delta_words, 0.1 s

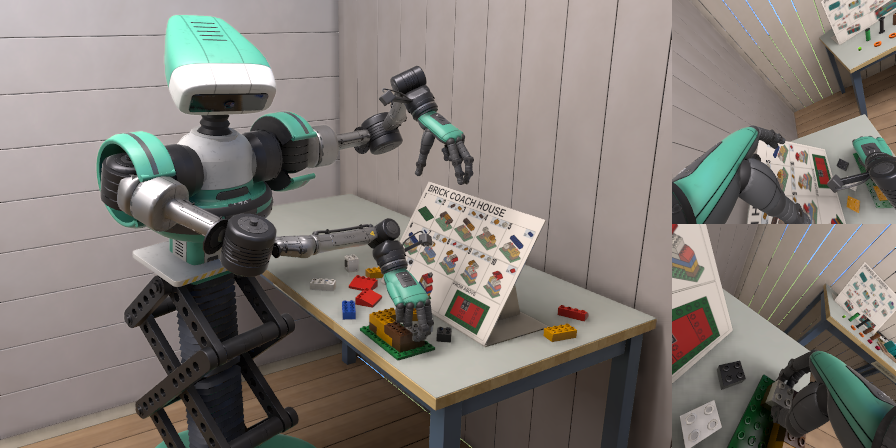R 162 628 1240, 2 100 0, 45 -1 -89, 25, tips 14 26 124, 24 66 125, 6 67 124, -10 43 56, -22 42 50. L 227 313 1370, 0 100 0, -73 0 68, 96, tips 15 12 123, 24 -104 125, 6 -106 125, -10 -40 69, -21 -39 61. Base. Camera 1426, 0 30 96, 100 1 0

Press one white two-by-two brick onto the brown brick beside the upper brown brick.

R down 1 away 1 tipaway 0 close 13t500499500i500501500m500501500r500500500l501499501 L right 11 up 11 away 10 cw 2 close 15t500489501i500514501m500512500r500499497l500499498 B500500500
